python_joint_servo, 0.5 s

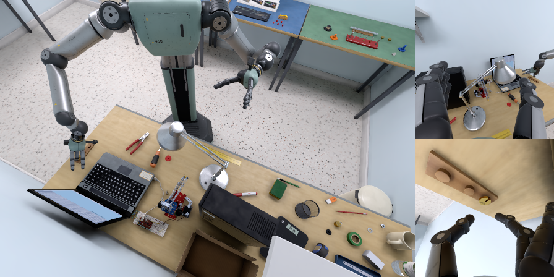R joints 40 67 -65 83 -55 -47 73, 491 -604 65, 19 -51 -84, 94 35 0, 38, tips 0 -29 145, 23 103 129, 0 27 147, -23 101 131. L joints -6 38 39 136 -63 12 152, 482 246 494, 67 -73 -7, -74 -66 -13, 126, tips 0 76 145, 23 -74 147, 0 -74 147, -23 -74 147. Torso joints 822. Base. Camera 997 87 1073, -48 7 -88, 9 100 3
right.servo_j([0.690, 1.165, -1.141, 1.446, -0.962, -0.820, 1.273])
right.gripper.move(0.038)
right.move_thumb(0.000, -0.029, 0.145)
right.move_index(0.023, 0.103, 0.129)
right.move_middle(0.000, 0.027, 0.147)
right.move_ring(-0.023, 0.101, 0.131)
left.servo_j([-0.100, 0.666, 0.679, 2.366, -1.107, 0.201, 2.648])
left.gripper.move(0.126)
left.move_thumb(0.000, 0.076, 0.145)
left.move_index(0.023, -0.074, 0.147)
left.move_middle(0.000, -0.074, 0.147)
left.move_ring(-0.023, -0.074, 0.147)
torso.move(0.822)
base.move(0.000, 0.000, 0.000)

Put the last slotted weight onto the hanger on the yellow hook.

right.servo_j([0.691, 1.115, -1.221, 1.367, -0.843, -0.802, 1.218])
right.move_ring(-0.023, 0.103, 0.129)
left.servo_j([-0.100, 0.667, 0.679, 2.366, -1.107, 0.201, 2.649])
